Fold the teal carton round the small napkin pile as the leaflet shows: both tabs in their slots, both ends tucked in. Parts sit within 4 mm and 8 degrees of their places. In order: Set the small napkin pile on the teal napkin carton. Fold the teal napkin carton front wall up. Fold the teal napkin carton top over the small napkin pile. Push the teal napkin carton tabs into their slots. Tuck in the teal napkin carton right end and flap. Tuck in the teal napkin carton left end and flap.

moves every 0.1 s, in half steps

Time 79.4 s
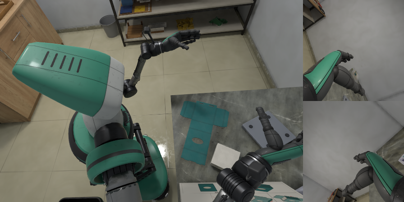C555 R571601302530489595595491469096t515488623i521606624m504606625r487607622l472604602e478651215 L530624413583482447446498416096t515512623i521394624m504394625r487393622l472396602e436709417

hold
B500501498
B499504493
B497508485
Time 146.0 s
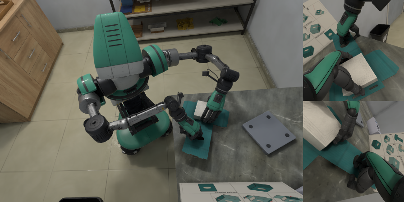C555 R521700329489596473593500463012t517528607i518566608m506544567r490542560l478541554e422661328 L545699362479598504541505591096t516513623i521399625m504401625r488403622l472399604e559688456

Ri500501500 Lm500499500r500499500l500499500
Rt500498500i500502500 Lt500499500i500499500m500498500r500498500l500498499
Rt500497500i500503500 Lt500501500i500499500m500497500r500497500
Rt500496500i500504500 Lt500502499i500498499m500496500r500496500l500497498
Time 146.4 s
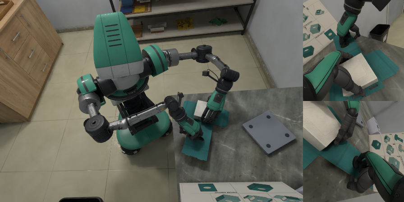C555 R521700329489596473593500463017t517525607i518568608m506544567r490542560l478541554e422661328 L545699362479598504541505591096t516516622i522395625m504398625r488400622l472398603e559688456

Rt499492500i499508499m500500503r500499503l500499502 Lt500505497i500492496m500491498r500488498l500496497
Rt498492500i499509499m500500505r500499504l501498503 Lt499509494i500486492m500487495r500485495l500491493
Rm500500505r500499505 Lt498513491i499481487m500486492r500484492l499485489
Ri499503500m500500504r500499503l501499502 Lt499507495i500485490m500490494r500491494
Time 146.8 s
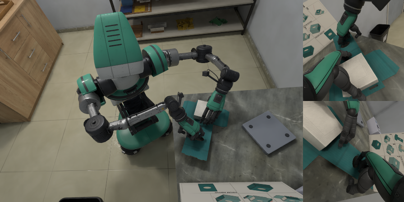C555 R521700329489596473593500463030t516516607i517578607m506543572r490541564l479539557e422661328 L545699362478598504541505591096t515527614i521381617m504384619r488383615l473388597e559688456

Rt500499500r500500502l500500502 Lt500501499i500494495r500495496
Rr500500501 Lt500499501i500502501r500498499
hold
Rl500501501 Lt500499501
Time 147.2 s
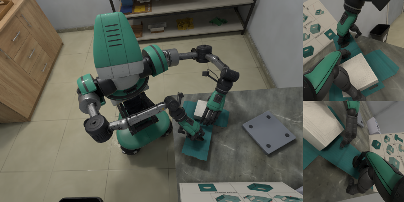C555 R521700329489596473593500463030t516516607i516578607m506543574r490540566l479539559e422661328 L545699362478598504541505591096t515526615i521380615m504380617r488380613l472383593e559688456

Lt500499500
Rl500500501
R498496501
R499490503
R502482506502502499500 L498496501
R502474511503506498500 L499490503
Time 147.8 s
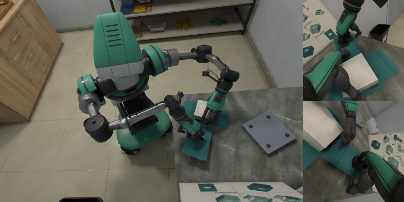C555 R521698330489596473593500462030t516516607i516578607m506543574r490540566l479539560e422661328 L545699362478598504541505591096t515525615i521380616m504380617r488380613l472383592e559688456

R499470513504512495500 L500478500
R494470516506520491500 L499464498
R493476519510526489500 L498454487
R493480519511530488500 L499450469502498499500
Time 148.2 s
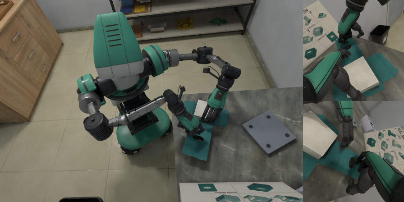C555 R521692333492598480586497450030t516516607i516578607m506543574r490540566l479539560e423658329 L545692361479598504541505591096t515525615i521380616m504380617r488380613l472383592e559688452

R495486522511530488500 L497454447504498499500
R499492527511530488500 L494458425504500499500
R504496531510532486500e514494510 L490468411504500499500
R506498534510532486500e518494512 L483478408506498498500
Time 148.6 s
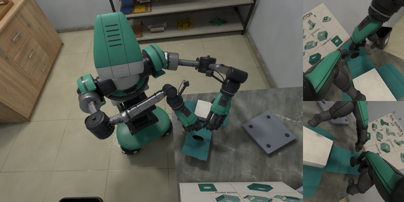C555 R521690339498599489572494431030t516516607i516578608m506543574r490540566l479539560e425657331 L545683347478597507540502591096t515525615i521380616m504380617r488380613l472383592e559688430

R508500538511532488500e520492516 L476490408
R508502538513530487500 L472500406503498498500
R508500538513530487500e521490517 L469506405503500498500
R505502537511532488500e520484520 L467512405503500498500
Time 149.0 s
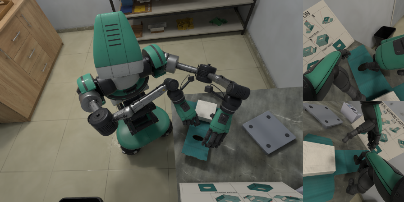C555 R523691348506600498554495416030t516516607i516578608m506543574r490540566l479539560e429656334 L539682327479597511540498592096t515525615i521380616m504380617r488380613l472383592e552683410

R506500534511530488500e516474521 L468512406502498499500
R506502534511528488500e514470525 L468510411502498499500
R504500528508524490500e510472522 L475508428502498499500
R503502519506516494500e508482516 L482508450
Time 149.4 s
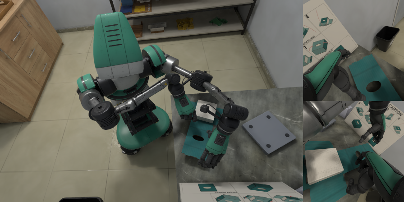C555 R524691355515599503534498406030t516516607i516578608m506543574r490540566l479539560e432650339 L532684308479597514539495592096t515525615i521380616m504380617r488380613l472383592e542678394

R502498511504508495500e507488510 L493502471
R502498506 L498498489
R499500503500500500500 L500502500500500500500
hold
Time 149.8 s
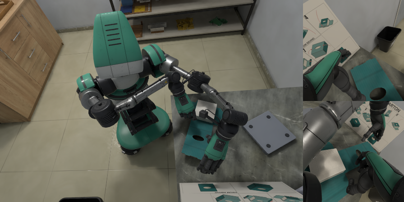C555 R525691356517598504531498405030t516516607i516578607m506543574r490540566l479539560e432649340 L531684305479597514539495592096t515525615i521380616m504380617r488380613l472383592e539676392

hold
Li500501501
Lt500497503i501504504m501502502r500511503l500502502
Lt500493505i502509506m501507504r500547501l500522512
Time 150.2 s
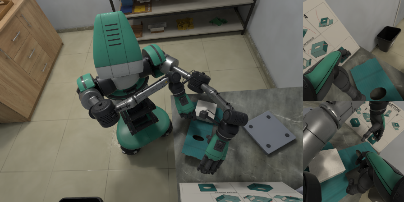C555 R525691356517598504531498405030t516516607i516578607m506543574r490540566l479539560e432649340 L531684305479597514539495592096t515525616i521381617m504381618r488383614l472383593e539676392

Lt501489507i503512507m502511507r501573475l505561507
Lt502490505i502510505m502511506r502562457l507572477
Lt500493503r502529456l505549455
Lr501507479l502517464
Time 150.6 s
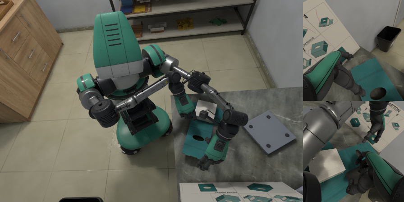C555 R525691356517598504531498405030t516516607i516578607m506543574r490540566l479539560e432649340 L531685305479597514539495592096t516513623i524394624m506393625r489459576l478460577e539676392

Ll500501487
Lr500500498l501500498
Rt501499502i500502503m500500502 Lr500500498l501500498
Rt502495509i501508511m499501514 Lr500500498
Rt502486515i503518516m499512534 Lr500500498
